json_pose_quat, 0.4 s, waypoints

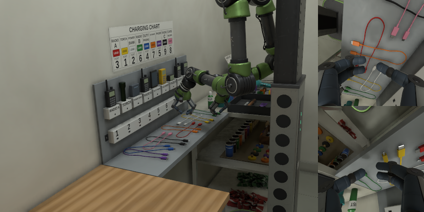R 305 -203 42, 32 -18 -93, 56 83 3, 21, tips 0 -20 129, 12 18 131, -12 18 131. L 406 46 103, 1 -13 -99, 98 20 -1, 21, tips 0 20 130, 12 -18 130, -12 -18 130. Base. Camera -336 1610 646, 48 -83 -27, -87 -48 -6
{"right": {"position": [0.305, -0.203, 0.042], "rotation": [0.184, 0.289, 0.939, -0.039], "gripper": 0.021, "thumb": [0.000, -0.020, 0.129], "index": [0.012, 0.018, 0.131], "middle": [-0.012, 0.018, 0.131]}, "left": {"position": [0.406, 0.046, 0.103], "rotation": [0.044, 0.630, 0.774, -0.045], "gripper": 0.021, "thumb": [0.000, 0.020, 0.130], "index": [0.012, -0.018, 0.130], "middle": [-0.012, -0.018, 0.130]}, "base": [0.000, 0.000, 0.000]}

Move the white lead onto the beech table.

{"right": {"position": [0.305, -0.204, 0.042], "rotation": [0.182, 0.288, 0.939, -0.037], "thumb": [0.000, -0.019, 0.130], "index": [0.012, 0.019, 0.131], "middle": [-0.012, 0.019, 0.131]}, "left": {"position": [0.451, -0.049, 0.031], "rotation": [0.030, 0.771, 0.635, -0.048], "index": [0.012, -0.019, 0.130], "middle": [-0.012, -0.019, 0.130]}}
